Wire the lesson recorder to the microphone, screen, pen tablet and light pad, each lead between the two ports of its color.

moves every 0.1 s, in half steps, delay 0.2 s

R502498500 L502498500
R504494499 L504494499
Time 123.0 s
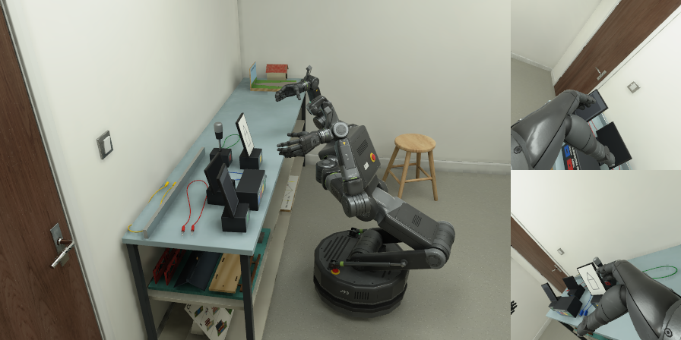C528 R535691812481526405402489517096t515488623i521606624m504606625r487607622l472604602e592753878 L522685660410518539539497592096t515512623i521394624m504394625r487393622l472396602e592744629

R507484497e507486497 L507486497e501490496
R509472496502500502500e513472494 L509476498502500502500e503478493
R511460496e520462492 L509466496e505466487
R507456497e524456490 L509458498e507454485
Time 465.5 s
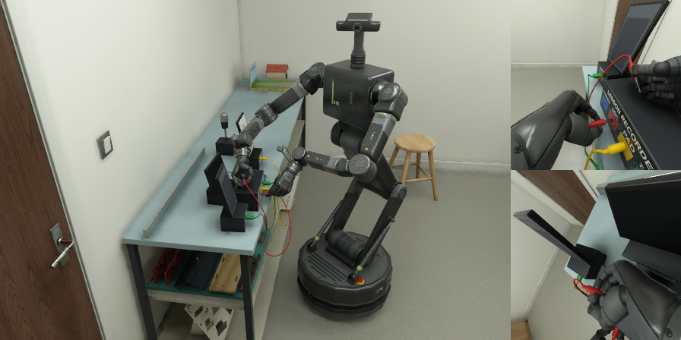C528 R483735663556535425424557470000t518536605i519556607m507546562r490543556l478541550e506702780 L504755673434575508512500599000t512463624i516442626m507455563r490457556l478458550e600712646

hold
hold
L502498502500502500500
L504500501500504500500
hold
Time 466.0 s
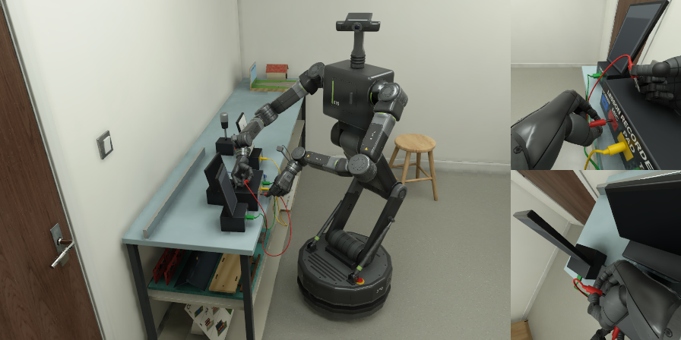C528 R483735663556535425424557470000t518536605i519556607m507546562r490543556l478541550e506702780 L503755673434575508512500599000t512463624i516442626m507455563r490457556l478458550e600712646

L504498501502502500500
L508498500
L513498498
L517498497
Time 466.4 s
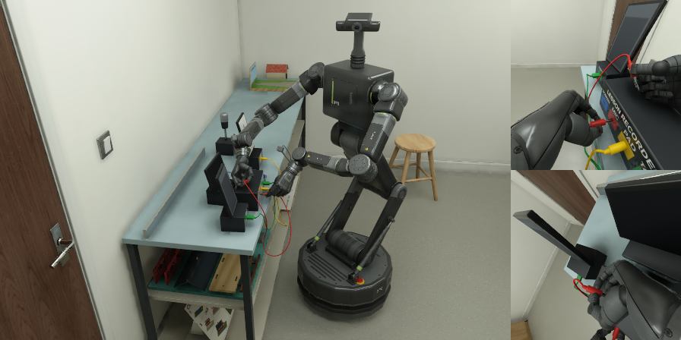C528 R483735663556535425424558470000t518536605i519556607m507546562r490543556l478541550e506702780 L504755673434574510514500599000t513463624i516442626m507455563r490457556l478458550e601712645

L519498496e509496487
R502496500 L532494492
R502494500 L545490488
R500488500 L536492491
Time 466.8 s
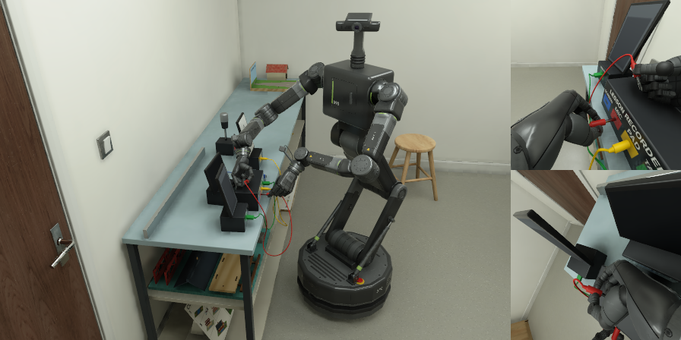C528 R483735663556535425424557470000t518536605i519556607m507546562r490543556l478541550e506702780 L506755672434574510514499599000t513463624i516442626m507455563r490457556l478458550e602712644

R502484500t503521486i505480485
R502484500t503517490i504483489r500501499l500501500 L504496501
R502488502t502513493i503487492m500500499l500501499
Rt501509495i502490494
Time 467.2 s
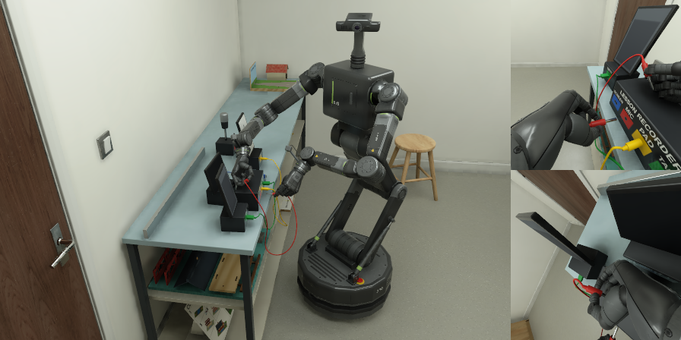C528 R483733663556534425424558469000t518536605i519556607m507546562r490543556l478542550e505702780 L512754671434574510514499599000t513463624i516442626m507455563r490457556l478458550e607712641

Rl501500500
Rt501510495m500500501
hold
hold
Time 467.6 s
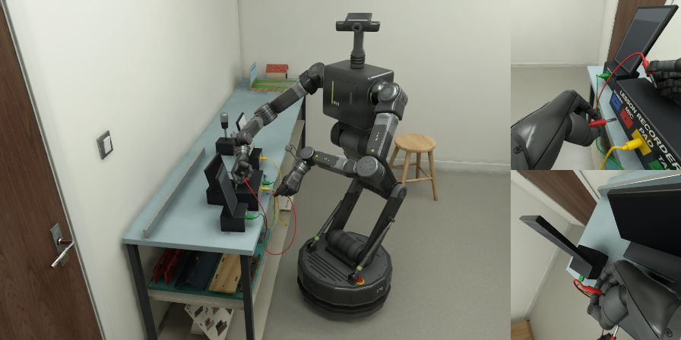C528 R483732663556534425424558469001t518535606i519557607m507546561r490544555l478542550e505701780 L513754671434574510514499599000t513463624i516442626m507455563r490457556l478458550e607712641

hold
L487506506499500504500
R504498501502498502500 L476512510498498508500
L478508510
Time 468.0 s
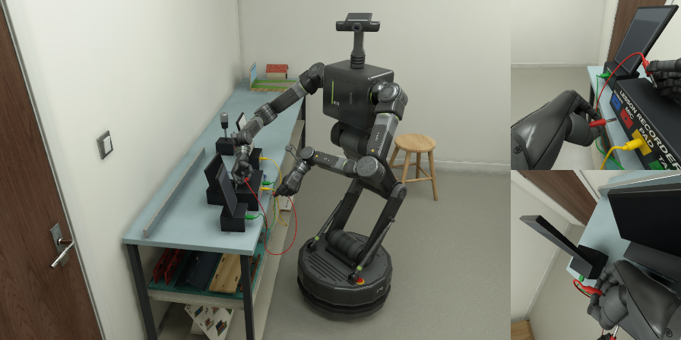C528 R483732663556534425424558469001t518535606i519556607m507546562r490544555l478542550e505701780 L513754671434574510514499599000t513463624i516442626m507455563r490457556l478458550e607712641

L487502506
L491496502
L494498499
L496498499
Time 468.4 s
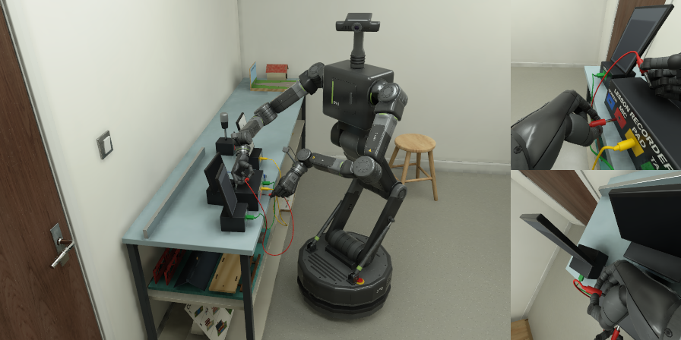C528 R483732663557535425424557469001t518535606i519556607m507546562r490544555l478542550e505701780 L508756672431572509513500599000t513463624i516442626m507455563r490457556l478458550e604713644

L496498501
L497496504
L497494504
L500494502500498500500
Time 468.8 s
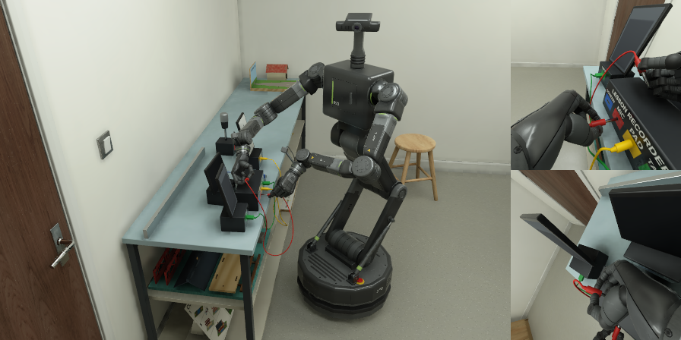C528 R483732663557535425424557469001t518535606i519556607m507546562r490544555l478542550e505701780 L506756672431572509513501599000t513463624i516442626m507455563r490457556l478458550e603713645

L500494502
L500498502
L498500502e492496500
L498500500500498502500
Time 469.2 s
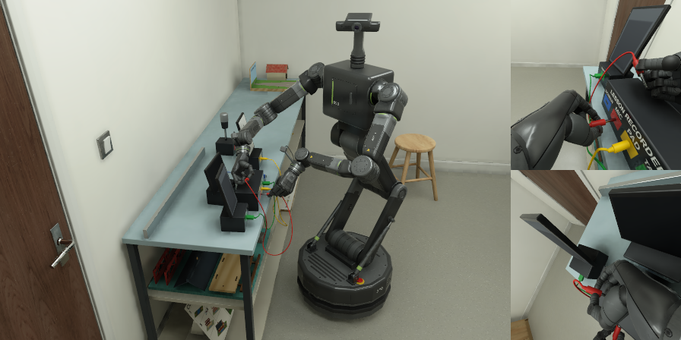C528 R483732663557535425424557469001t518535606i519556607m507546562r490544555l478542550e505701780 L506755673432572508512500599000t513463624i516442626m507455563r490457556l478458550e602713646

L500498500
L502498500500500500500
hold
hold
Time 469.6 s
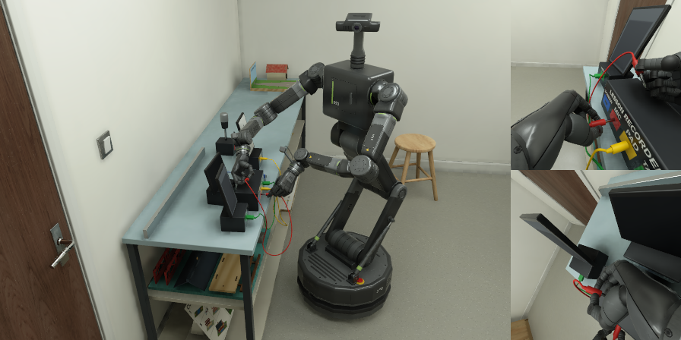C528 R483732663557535425424557469001t518535606i519556607m507546562r490544555l478542550e505701780 L505755673431572507511501599000t513463624i516442626m507455563r490457556l478458550e601713646

L496498501500502500500
R502504500 L490498500t508463480i509540476l500500501
R502516500 L485498501500502498500t508458475i510543471
R502530500 L487498504i510544471
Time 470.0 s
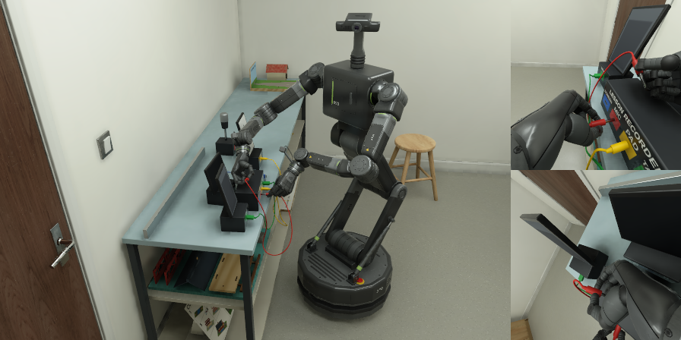C528 R483732663557535425424557469001t518535606i519556607m507546562r490544555l478542550e505701780 L504755673431572508512501599000t513463624i516442626m507455563r490457556l478458550e601713646

R502536500 L485496503t509459475i510544470l501500500
R502536500t501511494i502488493r499499501l500500502 L485496505
R504536501t501514492i503486491 L483498505500500502500
Rt502517490i502484489 L481498504500498502500
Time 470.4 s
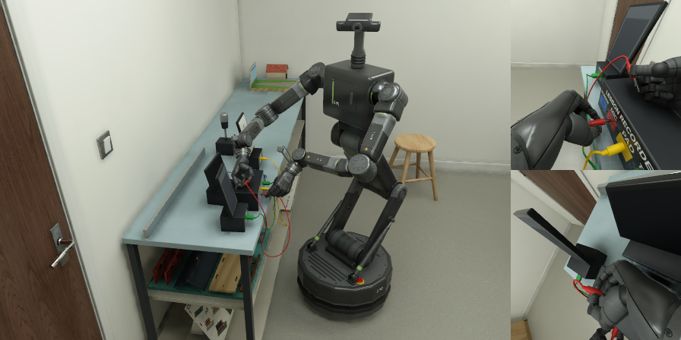C528 R483735663556535425424557469001t518535606i519556607m507546562r490544555l479542548e506703779 L503755673432573508512500599000t512461623i516442626m507455563r490457556l478458551e599713647

R506534501t503519489i501482488r500501501 L476496506502496502500
R508534500t503521487i503480486 L474496509502496500500
R512532500t504523485i505479484 L471494511500496500500
R514532501 L469494510500498502500
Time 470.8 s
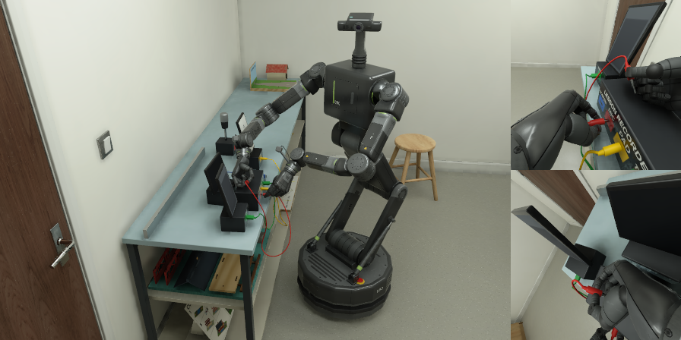C528 R483736663555538426422556471001t517535606i519556607m507546562r490543554l479541548e506702779 L501755673432573506510501600000t511460622i516441626m507455563r490457556l478458551e597713650

R516532499 L472494509502498502500
R518532500 L476494510502498502500
R521532498
hold
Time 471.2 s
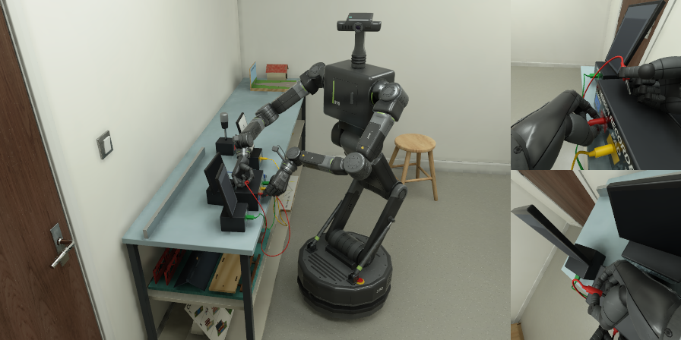C528 R483736663555539426422555471000t517535605i519556607m507546562r490543555l479541548e506702779 L498755674432573504506500600000t510459622i515440626m507455563r490457556l478458551e594713652

hold
hold
L485492503
Lt511463478i510545472
